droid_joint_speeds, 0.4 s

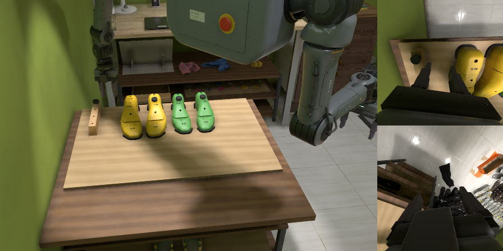R joints -1 0 5 100 0 -99 -4, 424 -277 162, 0 0 -100, 0 -100 0, 94. L joints -10 94 -82 83 3 10 -51, 31 681 117, 0 0 -100, 62 -79 0, 44. Torso joints 641. Base. Camera -768 -568 892, 61 57 -55, 68 -73 -1

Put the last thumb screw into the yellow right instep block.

[0.00, 0.00, 0.00, 0.00, 0.00, 0.00, 0.00, 0.00, -0.11, -0.22, -0.15, -0.59, 0.27, 0.36, 1.59, 0.53, 0.000, 0.000, 0.000, 0.000]
